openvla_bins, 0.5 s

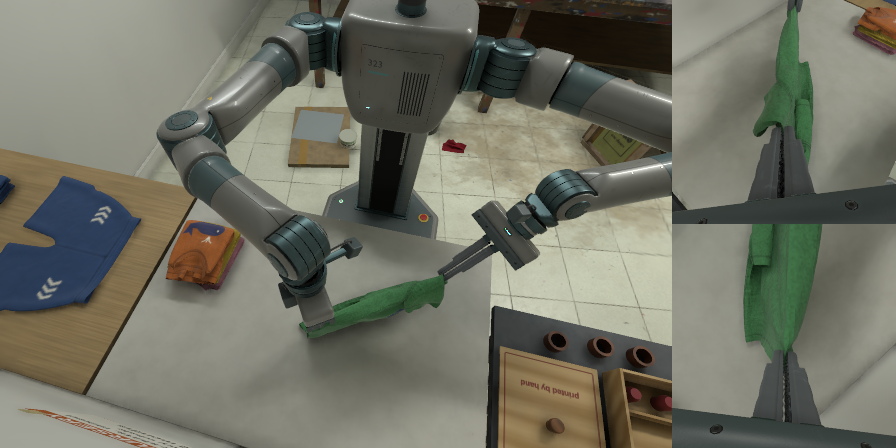R -38 188 686, 5 60 80, 34 74 -58, 4. L 232 103 738, -64 59 50, -51 -80 31, 3. Base. Camera 875, -2 -52 -85

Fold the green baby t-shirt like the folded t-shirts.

124 105 96 123 135 134 0 128 112 92 113 144 148 11 128 128 128
